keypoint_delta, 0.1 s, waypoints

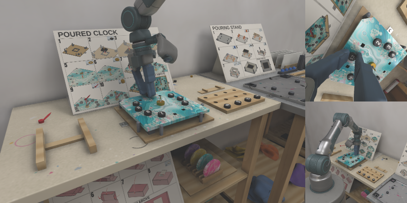R -11 237 632, 17 97 -16, 72 -23 -65, 20. Base. Camera 280, -1 39 92, 100 2 0

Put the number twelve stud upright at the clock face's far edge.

R500505500514496487485505513 B500499500
